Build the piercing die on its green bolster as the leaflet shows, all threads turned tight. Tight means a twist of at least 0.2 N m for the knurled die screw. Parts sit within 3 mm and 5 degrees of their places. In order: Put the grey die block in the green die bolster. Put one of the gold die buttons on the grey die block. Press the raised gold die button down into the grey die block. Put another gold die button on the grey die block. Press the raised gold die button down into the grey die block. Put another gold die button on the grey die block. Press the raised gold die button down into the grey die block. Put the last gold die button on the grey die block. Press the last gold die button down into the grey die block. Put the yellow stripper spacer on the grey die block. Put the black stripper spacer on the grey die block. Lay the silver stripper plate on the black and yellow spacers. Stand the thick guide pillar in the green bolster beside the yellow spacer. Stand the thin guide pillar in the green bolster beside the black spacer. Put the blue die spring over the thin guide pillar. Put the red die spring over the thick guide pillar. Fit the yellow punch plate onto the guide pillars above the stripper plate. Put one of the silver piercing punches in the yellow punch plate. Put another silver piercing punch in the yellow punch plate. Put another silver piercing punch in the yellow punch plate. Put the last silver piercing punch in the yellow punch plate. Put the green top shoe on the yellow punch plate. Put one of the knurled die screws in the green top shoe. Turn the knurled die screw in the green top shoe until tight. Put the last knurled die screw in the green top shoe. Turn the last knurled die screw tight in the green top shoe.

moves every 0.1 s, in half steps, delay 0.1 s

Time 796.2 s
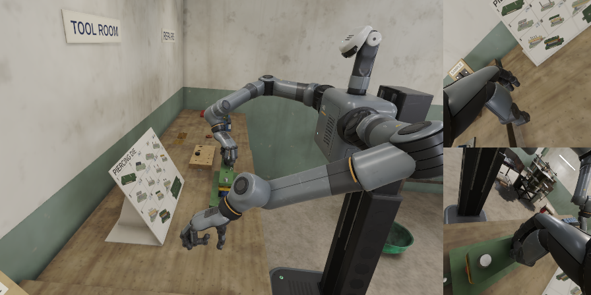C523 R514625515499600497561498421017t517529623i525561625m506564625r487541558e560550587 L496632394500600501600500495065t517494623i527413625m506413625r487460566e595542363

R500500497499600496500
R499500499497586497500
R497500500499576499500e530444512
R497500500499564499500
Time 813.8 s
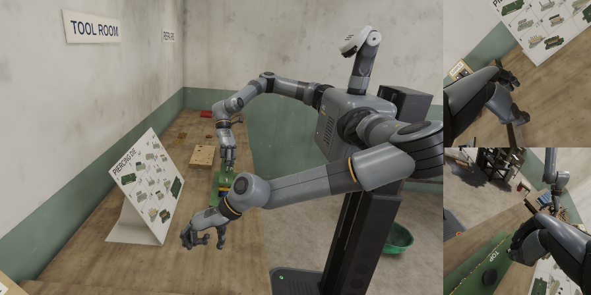C523 R514616497499600498521498402019t517527623i525562625m506563624r487542556e560546587 L496632394500600500600500495065t517494623i527413625m506413625r487460566e595542363

R499500499
R499502499501500501500
R500504500e496490493
R501504499501500501500e497490494
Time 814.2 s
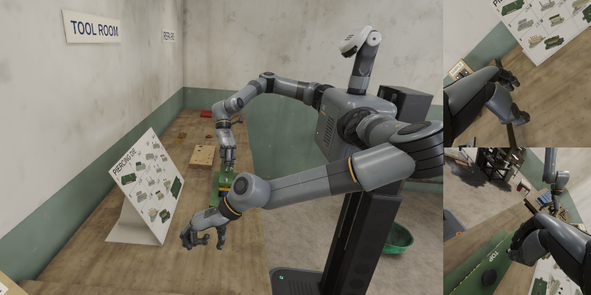C523 R513616497499600498521498402019t517527623i525562625m506563624r487542556e560546586 L496633394500600501600500495065t517494623i527413625m506413625r487460566e595542363

R500506500e499500499
R500506500
R500508500
R500510500
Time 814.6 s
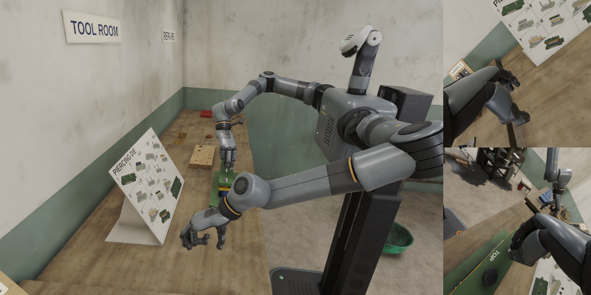C523 R513618497498600499521499402019t517527623i525562625m506563624r487542556e560546586 L496632394500600501600500495065t517494623i527413625m506413625r487460566e595542363

R500510500
R500510500
R501512501
R501512501
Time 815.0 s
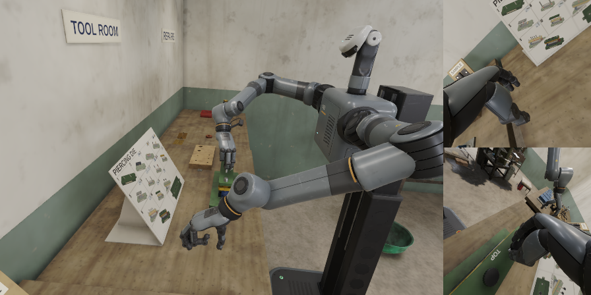C523 R513620497498600499521499402019t517527623i525562625m506563624r487542556e559547586 L496633394500600501600500495065t517494623i527413625m506413625r487460566e595542363

R501512501
R500510500
R500510500
R500508500
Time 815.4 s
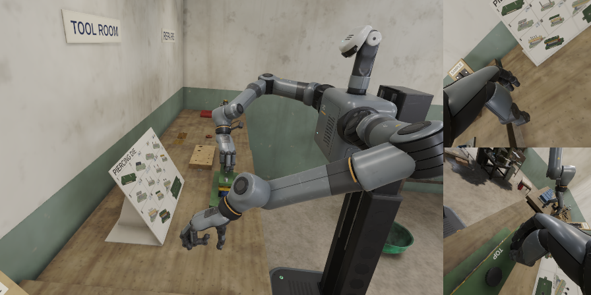C523 R513623497498600499521499402019t517527623i525562625m506563624r487542556e559548585 L496633394500600501600500495065t517494623i527413625m506413625r487460566e595542363

R500506500
hold
R500500500
hold
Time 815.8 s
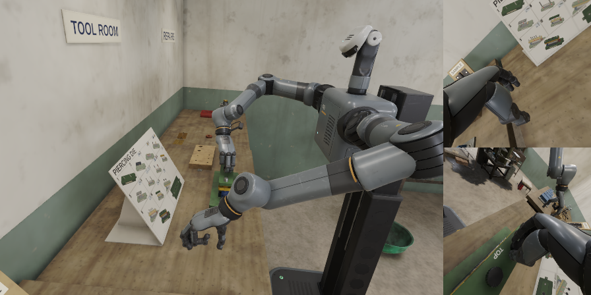C523 R513623497498600499521499402019t517527623i525562625m506563624r487542556e559549585 L496632394500600500600500495065t517494623i527413625m506413625r487460566e595542363

hold
hold
hold
hold
R501500501500506500500t500511498i500494498m500494498r500501500
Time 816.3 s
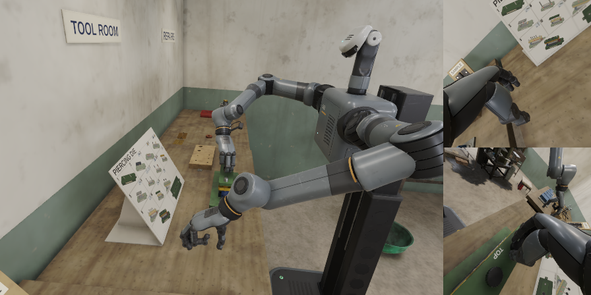C523 R513623497498600499521499402019t517527623i525562625m506563624r487542556e559549585 L496633394500600501600500495065t517494623i527413625m506413625r487460566e595542363

R501500501500514500500t500504499i500498499m500498499r500501500
R501502501500536500500t500499500i500501500m500501500r500499500
R500502503500558500500t501500500r500499500e519452515
R500502503500566500500m500499500e517430505
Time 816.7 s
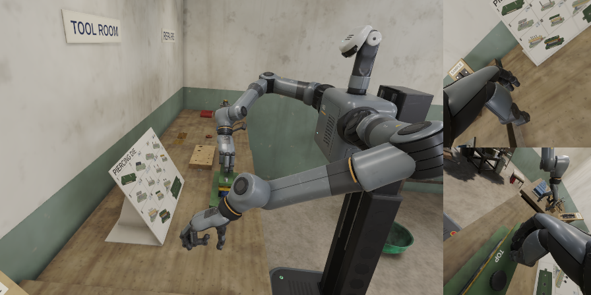C523 R513623497498600499502499400022t516526624i525563624m506565625r487542556e561547587 L496633394500600501600500495065t517494623i527413625m506413625r487460566e595542363

R499500501499562501500i500499500
R497498500499554501500t500501500e510448493
R499498501499548499500m500497499
R500500500499548499500t500502500m500497499
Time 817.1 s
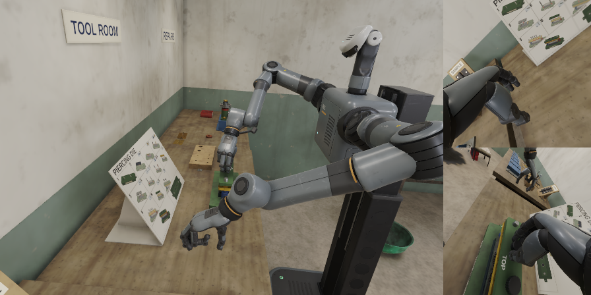C523 R514623496498600499461499408022t516526624i525564625m506566625r487542556e563534587 L496633394500600501600500495065t517494623i527413625m506413625r487460566e595542363

R501502501499560501500m500497499
R499500501499578501500i500498500m500496499
R496500501499594501500m500495498e492566503
R496500501499602501500
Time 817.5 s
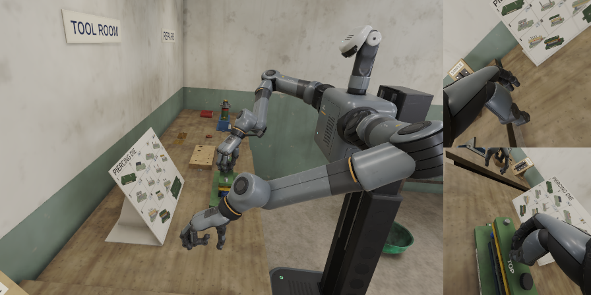C523 R514623496499600499428499431021t516527624i525564625m506566625r487542556e565544592 L496633394500600501600500495065t517494623i527413625m506413625r487460566e595542363

R496500501499608501500t500502499i500498499m500494498e460538458
R497500503499608499500
R497500503500608500500i500498499m500495498
R500500503500608500500i500498499e453536419
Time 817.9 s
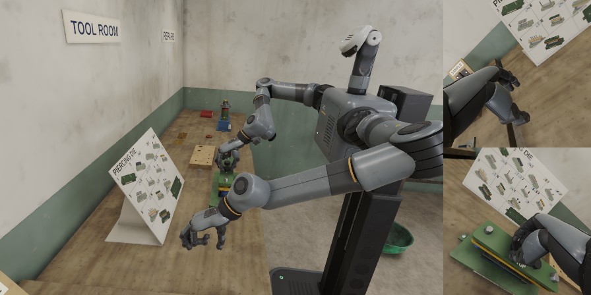C523 R512623496499600498401499511021t516526624i525563625m506564625r487542556e558553584 L496633394500600500600500495065t517494623i527413625m506413625r487460566e595542363

R501500501500606500500
R501500501501604499500t500504499e463502414
R501500501501590499500e470472424
R503498500500550500500t500505499i500498500
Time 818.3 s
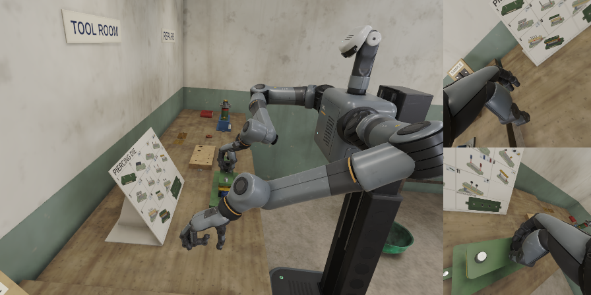C523 R512624496498600498436500577021t516526623i525563624m506563624r487542556e549559567 L496633395500600501600500495065t517494623i527413625m506413625r487460566e595542363

hold
R501498501500500500500t501505499
Rm500496499
Rt501501499i500502499m500501499
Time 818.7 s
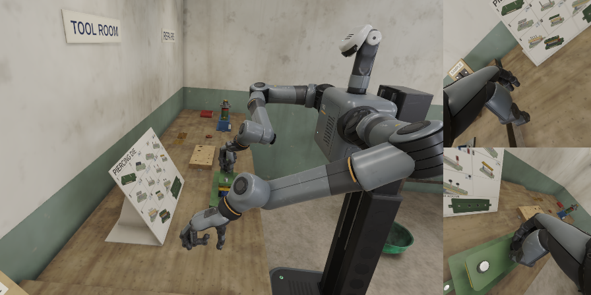C523 R512624497498600499447500585020t517526623i525563625m506564624r487542556e548556561 L496633395500600500600500495065t517494623i527413625m506413625r487460566e595542363

R501498499500492500500t500500499i500503499m500503499
R501496499500472500500t500499500i500504500e503482514
R500496500500436500500m500502500
R500498500501408501500t500498501m500502501
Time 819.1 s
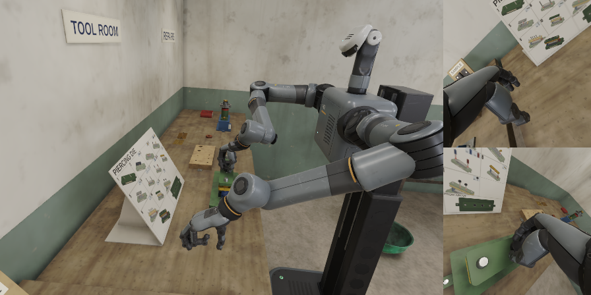C523 R512623496498600499440500580024t517526623i525566624m506566623r487542556e548555563 L496633394500600501600500495065t517494623i527413625m506413625r487460566e595542363

R503498500501396501500e532464573
R504498499501394501500m500502501r500500501
R504498499500392500500i500502500r500499504
R503500500500392500500r500499505e552476573
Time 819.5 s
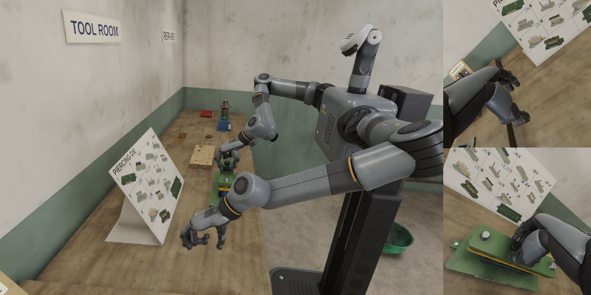C523 R513623496498600499401498511027t517524624i525567625m506569624r487542557e554548577 L496633394500600501600500495065t517494623i527413625m506413625r487460566e595542363

R503500500501392501500r500500506
R504498501501392501500i500501500r500499506e540462542
R504498501500396500500
R501498501500406500500r500499503e505420480
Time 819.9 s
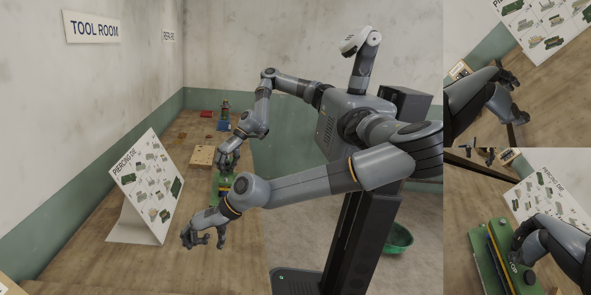C523 R514623496498600500422498438029t517524624i526569625m506569625r487540564e563542589 L496632395500600500600500495065t517494623i527413625m506413625r487460566e595542363

R497498500499434501500
R496496499499460501500
R503502497499470499500e488422432
R506502494499472499500
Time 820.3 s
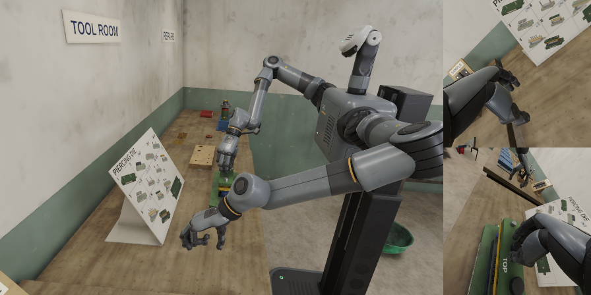C523 R514623496497600499454498411029t517524624i526569625m506569625r487540566e563527583 L496633394500600501600500495065t517494623i527413625m506413625r487460566e595542363

R499498499500476500500
R490492504503476503500e501424376
R493492504503474503500e499486463
R501500504500470500500e490520516
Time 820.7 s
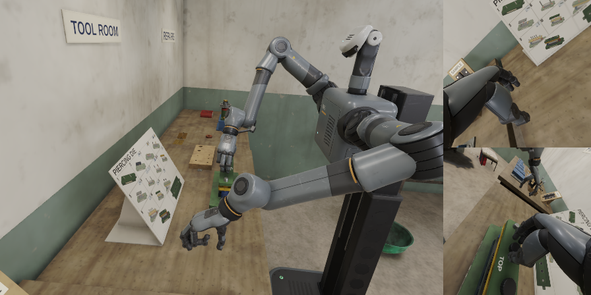C523 R513623495497600498473498404030t517523624i526569625m506569625r487540566e562507557 L496633394500600501600500495065t517494623i527413625m506413625r487460566e595542363

R502502507500460500500e485528519
R501502504500450500500e482528505
R503502500501446499500e480526489
R503502497503436500500e477532483
